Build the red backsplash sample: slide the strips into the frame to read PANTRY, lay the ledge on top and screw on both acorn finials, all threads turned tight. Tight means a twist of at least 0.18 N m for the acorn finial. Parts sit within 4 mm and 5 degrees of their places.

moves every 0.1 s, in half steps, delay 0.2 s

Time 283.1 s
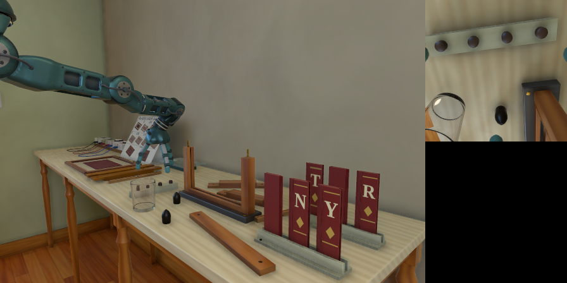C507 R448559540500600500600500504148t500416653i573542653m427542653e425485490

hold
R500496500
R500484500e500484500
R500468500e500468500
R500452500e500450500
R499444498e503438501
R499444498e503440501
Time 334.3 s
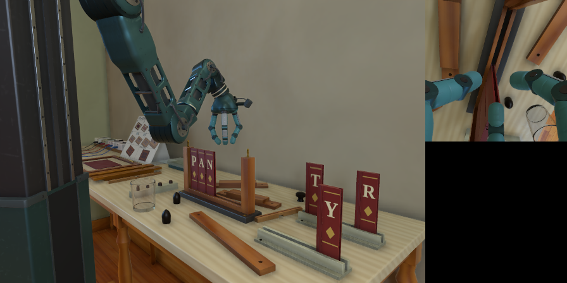C507 R520529496502599489407498463036t500474653i522513652m477513653e476512452

R608504437489542485500
R607506433489540485500
R605506427491538484500
R602508424491536484500
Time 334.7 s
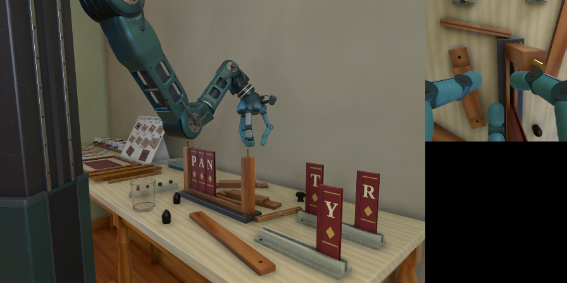C507 R539529485506598481401504489036t500474653i522513652m477513653e483510451

R599506423491534484500
R599506421493532483500
R596504419493532483500
R596504419492530482500
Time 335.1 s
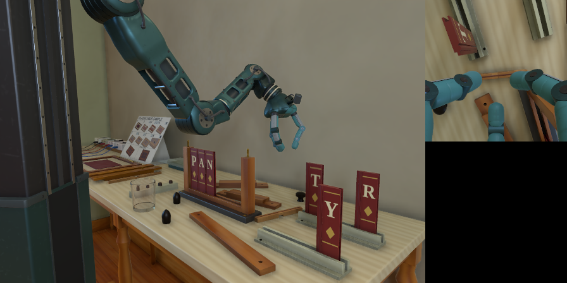C507 R560531468510596473402514514036t500474653i522513652m477513653e492507448

R593502421492528482500
R582504428495522485500
R567502439498518486500
R545502457499512490500
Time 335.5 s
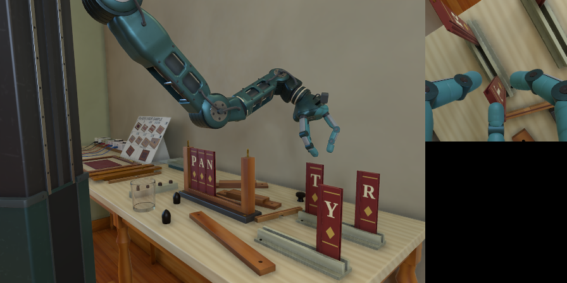C507 R580531451514593465410526534036t500474653i522513652m477513653e502503444

R527502473498508492500
R513500489
hold
hold
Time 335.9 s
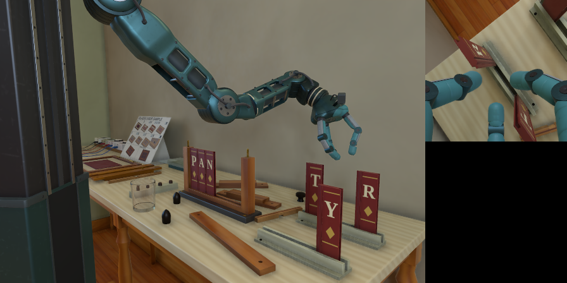C507 R589532443517591463414532540036t500474653i522513652m477513653e507499441

hold
B499500505
B495500519
B490500536
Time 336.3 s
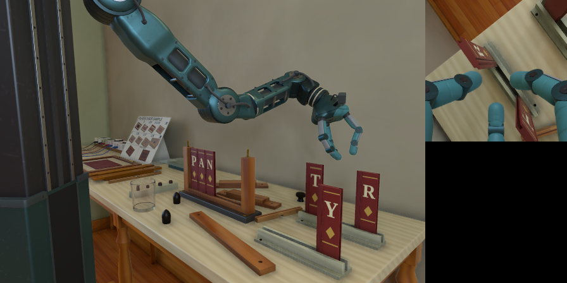C507 R589532443517591463414532540036t500474653i522513652m477513653e507499441

R495498504 B487500545
B489500540
B494500523
hold
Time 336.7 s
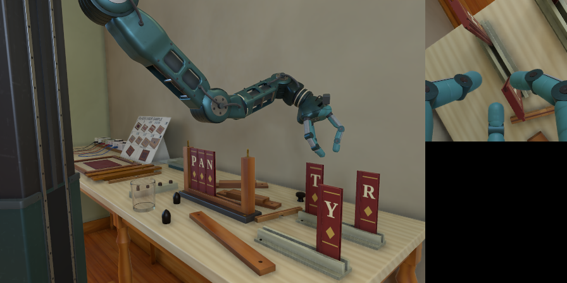C507 R581532459520591464411532532036t500474653i522513652m477513653e502499447

R510504493
R510504493
hold
hold
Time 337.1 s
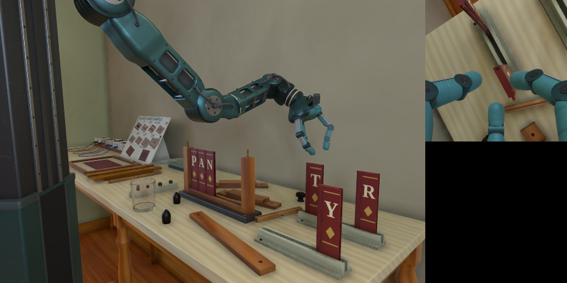C507 R579532462521591465410532529036t500474653i522513652m477513653e498499450

hold
hold
hold
hold
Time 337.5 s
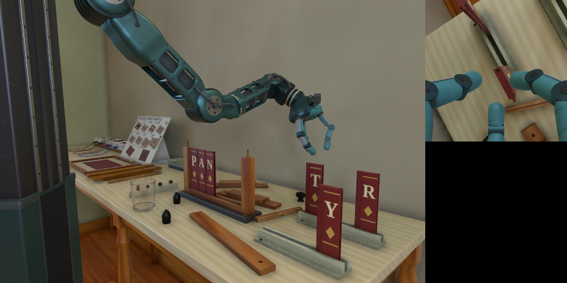C507 R579532462522591465410533530036t500474653i522513652m477513653e499499450

R503514497
R501526497
R499548498
R500566500
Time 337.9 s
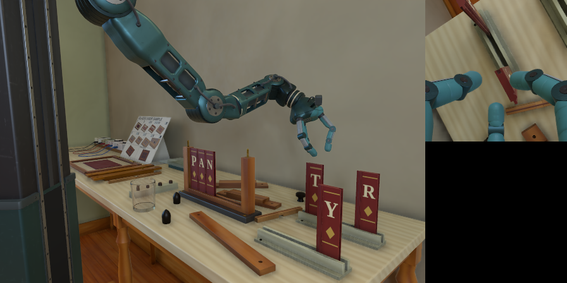C507 R579535462521591465410532530036t500474653i522513652m477513653e498500450

R500576500
R502572499
R500556500
R500536500t500504500i498499500m503498500
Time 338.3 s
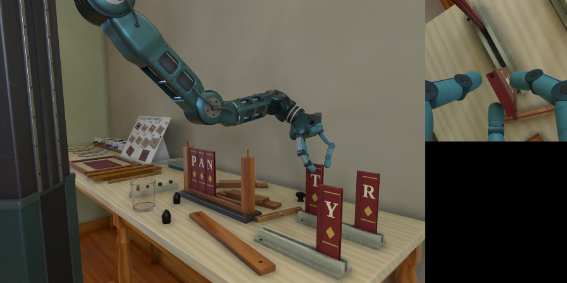C507 R579549462521591465410532530036t500474653i522513652m477513653e498501449

R498516501t500506500i496498500m505497500
Rt500506500m505497500
Rt500506500i496498500m505497500
R500500500t500506500i496498500m505497500
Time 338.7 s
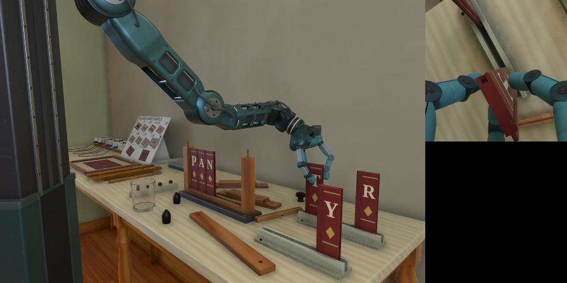C507 R579553462521591465410533530029t500478653i520512652m480511653e498500449

Rt500506500i496498500m505497500
Rt500506500i496497500m505497500
Rt500506500i496497500m506497500
Rt500500499i500500499m506497499
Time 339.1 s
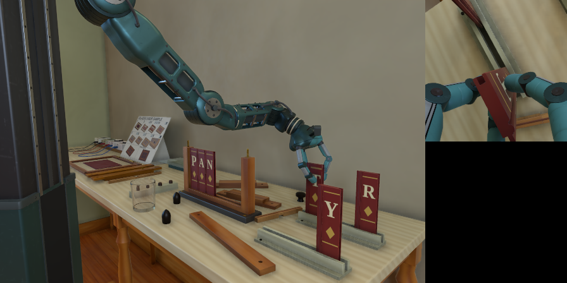C507 R579553462521591465410532530017t500485653i516509653m486508653e498501449

Rt500499499i500500499m506496499
Rm506496499
Rt500501500i497498499m502499499
Rt500513494i482490491m516491489
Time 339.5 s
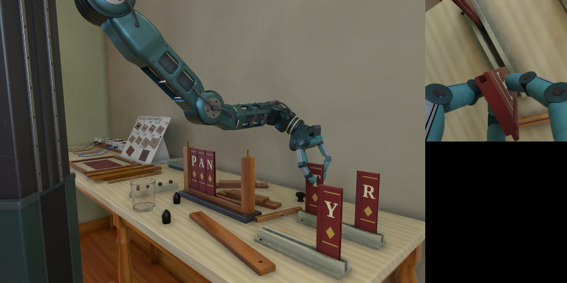C507 R579553462521591465410532530013t500486652i518510653m491505653e498501449

Rt500524485i469482478m528484475
Rt500528480i461478467m535480465
hold
R500498500t500523483m533481467
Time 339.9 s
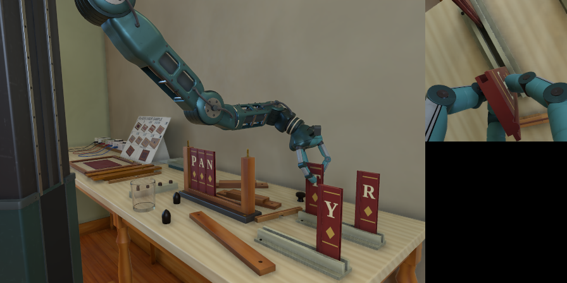C507 R579553462521591465410532530004t500494649i516509652m494503651e498501449

R500488500i462478468
R500474500
R498452501
R489438505
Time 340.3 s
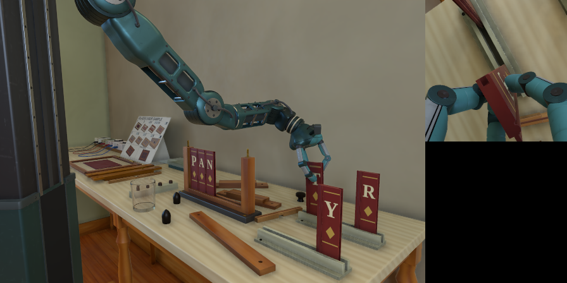C507 R579552462521591465410533530004t500494649i516509652m495503651e498501449

R462440527499504503500
R431456547497506503500
R407472563497506505500
R396488568497506505500
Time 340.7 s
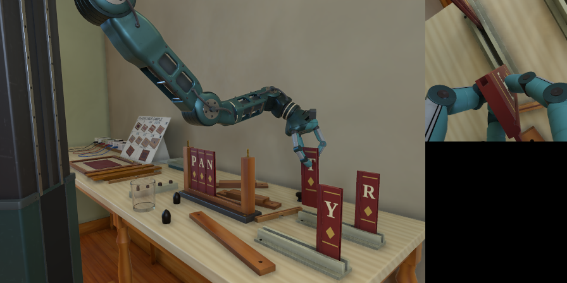C507 R574541465520591465410532531004t500494649i516509652m495503651e496501450

R390496570499506504500
R389500568501506504500
R388500564503504501500
R388502563504500499500
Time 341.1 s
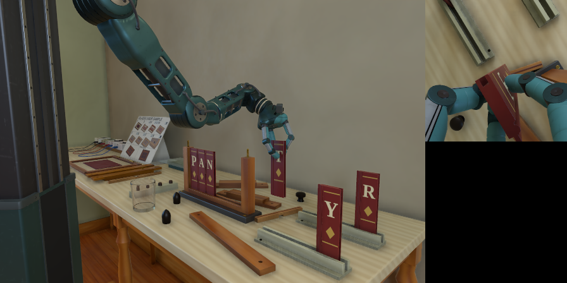C507 R553538479517591463411530534004t500494649i516509652m495503651e487503457

R383504554501498497500
R382508545501496497500
R393516534499494496500
R414522525499492498500
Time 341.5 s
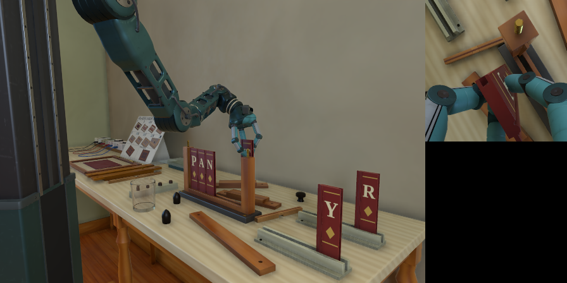C507 R530539491518592464411531534004t500494649i516509652m495503651e475506461

R442520514500494500500
R467516508500496500500
R486510502
R496504501
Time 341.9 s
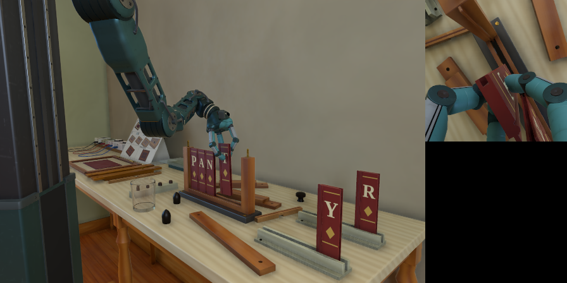C507 R514543496522591465410533530004t500494649i516509652m495503651e465510461

hold
hold
R504502499506502505500
R505504496511502509500
R508508493515504514500
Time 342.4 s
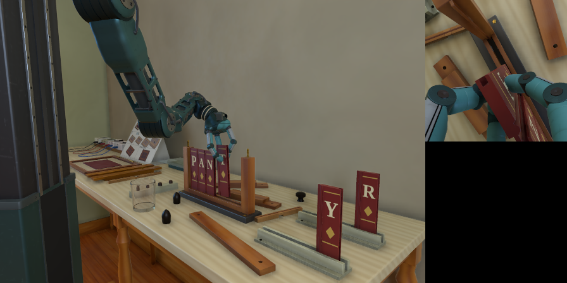C507 R513544497522591465410533529004t500494649i516509652m495503651e464510461

R510514493516504516500
R508522493515502514500
R507526496512500511500
R501518502508500506500
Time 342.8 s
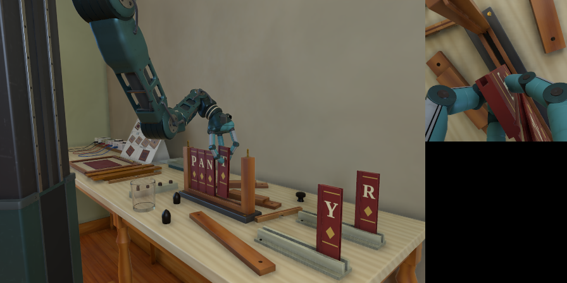C507 R514545496513596474409522534004t500494649i516509652m495503651e466511458

R494510506
R490504507
R490502507
R488500510497500497500
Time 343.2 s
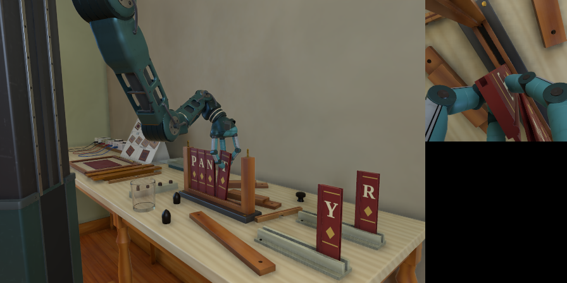C507 R514549496508598480408515535004t500494649i516509652m495503651e467512456

R487502512492500494500
R486504515489500491500
R486504517488500489500
R488504516488500489500
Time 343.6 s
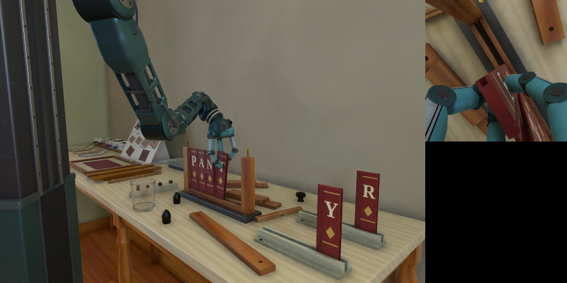C507 R512550498510597477408518535004t500494649i516509652m495503651e466512458

R492502513491500492500
R494500506494500495500
R498500501
hold
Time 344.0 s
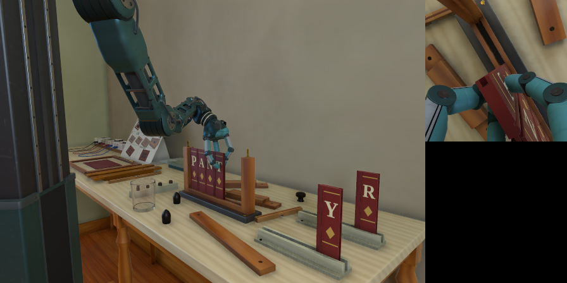C507 R510551501517594469410527533003t500494649i516509652m495503651e464509462

hold
Rt500519486i465480472m529483472
Rt500505496i479488487m513492488
Rt500487502i498499497m492505499
Rt500481504i506503500m484509502
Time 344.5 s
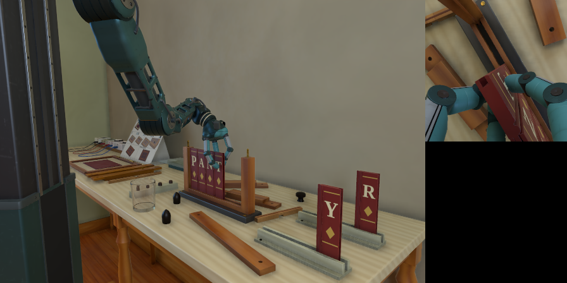C507 R510551501518593468410528533004t500494649i516509652m495503651e463509463

Rt500480504i506504500m483510503
Ri506504501m485508503
Rt500497501i503502501m495503501
Rt500501500i500500501
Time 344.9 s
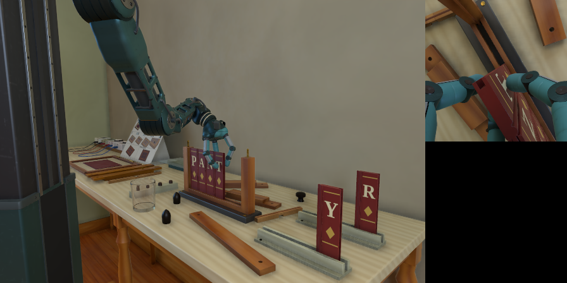C507 R510551501518593468410528533028t500477652i520511652m482510652e463509463

R500494500t500502500m502499500
R500482500
R500460500t500500499i501500500m500500499
R500436500t500499500m499500500
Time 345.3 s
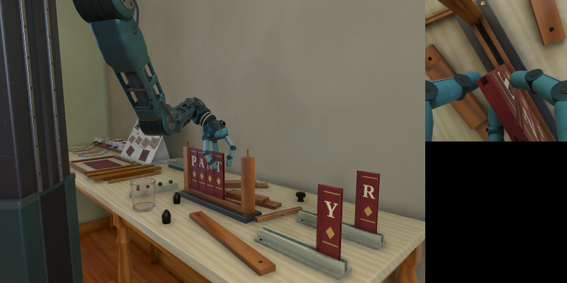C507 R509550501518593468410528533036t500474653i522513653m477513653e463509463

R518422492497494499500
R552420479494484494500
R585440463491482492500
R605464448491490497500
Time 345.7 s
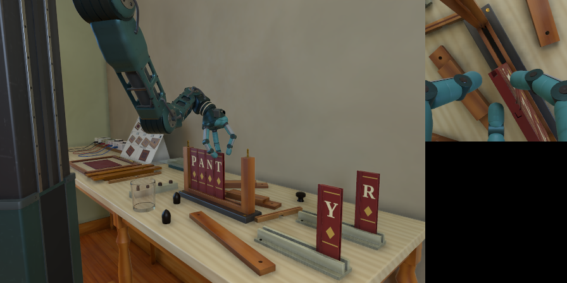C507 R511539501519593469410529531036t500473652i523513653m477513652e464508464

R612486437492500500500
R616496434494506500500
R613502433496508499500
R610504430498508501500
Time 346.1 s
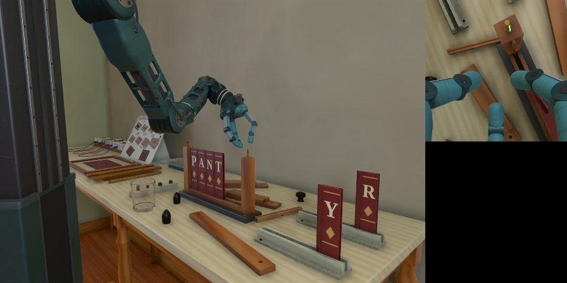C507 R530530491523591465408532523037t500473653i523513653m477513653e473507461

R607504427498506501500
R606504425499506498500
R606504423501506497500
R606504423502506499500
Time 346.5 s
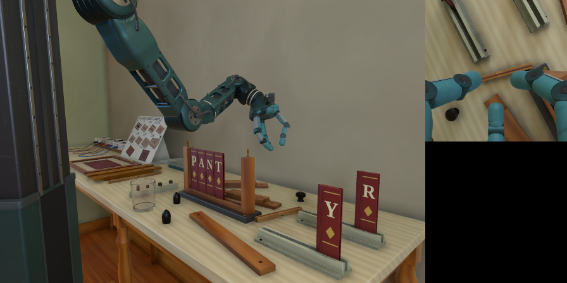C507 R556531474520590461409532528037t500473653i523513653m477513653e487504455

R603504422502504499500
R603504420503502497500
R600504416505500496500
R599506414505498496500
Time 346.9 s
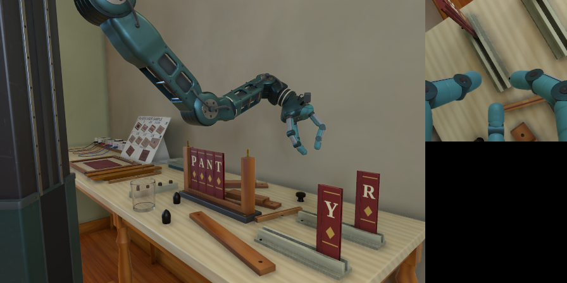C507 R574531460518590461410532531037t500473653i523513653m477513653e497501450

R588510420505496496500
R574514429505494496500
R555514443
R534512460
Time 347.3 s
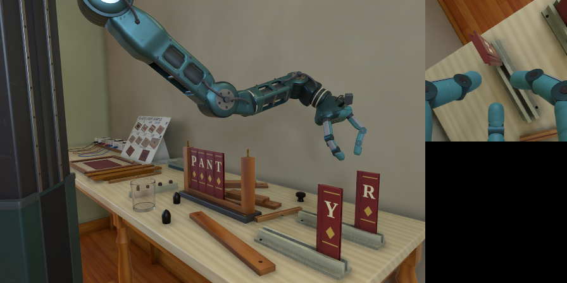C507 R596533441520591464411532532037t500473653i523513653m477513653e510494440

R517506480499498498500
hold
R500500500
hold
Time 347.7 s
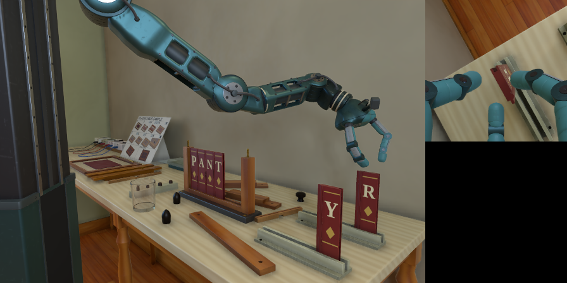C507 R603535433521591466410532530037t500473653i523513653m477513653e512492437

hold
R501510497
R501522497
R501542497
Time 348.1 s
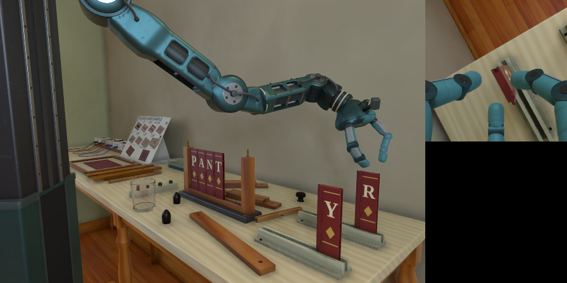C507 R603536433522591466410533530037t500473653i523513653m477513653e512492437

R502558499
R500566500
R501560502
R501542502
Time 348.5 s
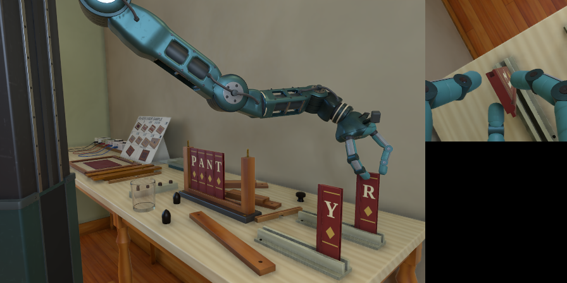C507 R603545433522591465410533530037t500473653i523513653m477513653e513492436

R501526502t500503500i496498500m503498500
R500512500t500505500i495497500m505497500
Rt500505500i495497500
Rt500505500i494497500m505497500
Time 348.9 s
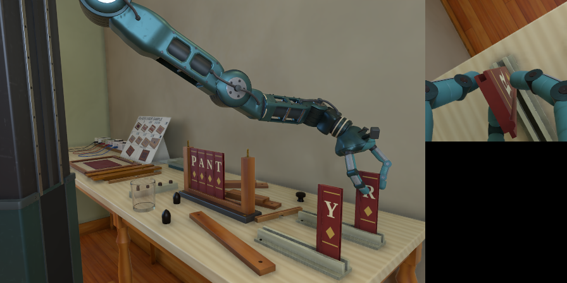C507 R603553433522591465410533530031t500476653i520512653m479512653e515489437

Rt500505500i494497500m505497500
Rt500505500i494497499m505497500
Rt500505500i494497499m505497500
Rt500505500i499499499m501499500
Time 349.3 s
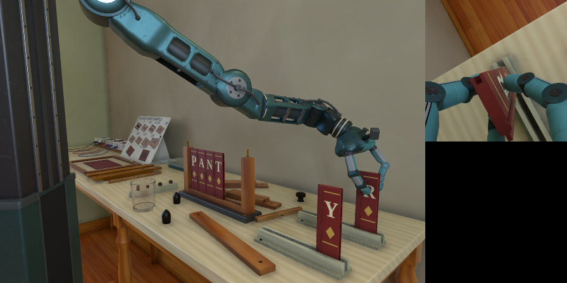C507 R603553433522591465410533530020t500481653i515509653m484509653e515489437

Rt500506499
Rt500506499m500500499
Rt500511494i482490490m517490491
Rt500520487i468482477m530483479
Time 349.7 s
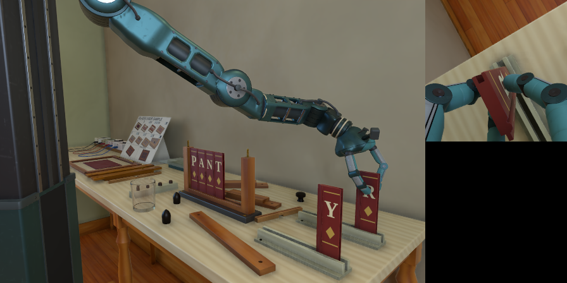C507 R603553433522591465410533530015t500487653i516509653m486508653e515489437

R500498500t500528479i459476463m536480468
R500490500t500524482i460477465m531482470
R500478500t500522484m530483471
R498456501
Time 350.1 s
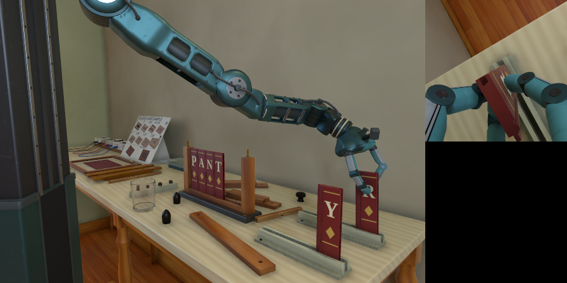C507 R603553433522591466410533530004t500494648i516509653m494504649e514489437

R492438507
R467440534496502501500
R439454561494506502500
R417476583494508502500
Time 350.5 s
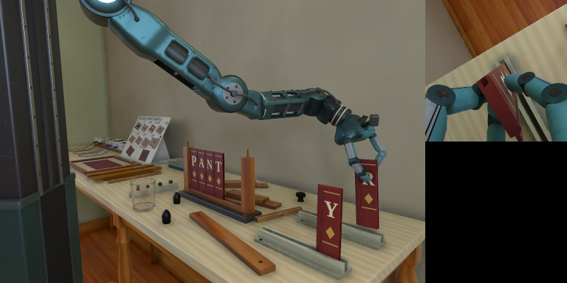C507 R602543434522591465410533530004t500494648i516509653m494503649e512492437

R407488592494508502500
R403498593494506500500
R403500591496504499500
R400502590
